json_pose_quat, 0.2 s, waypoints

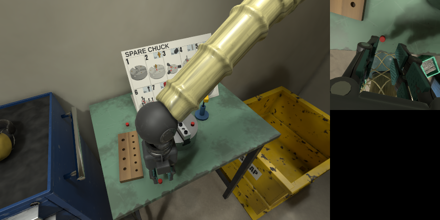R 503 -40 89, 1 0 -100, -33 -94 0, 32. Camera 297 53 582, 61 -34 -71, -52 -85 -4
{"arm": {"position": [0.503, -0.040, 0.089], "rotation": [0.001, -0.986, 0.166, -0.005], "gripper": 0.032}}

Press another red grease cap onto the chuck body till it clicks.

{"arm": {"position": [0.499, -0.030, 0.051], "rotation": [0.006, -0.986, 0.167, -0.004]}}
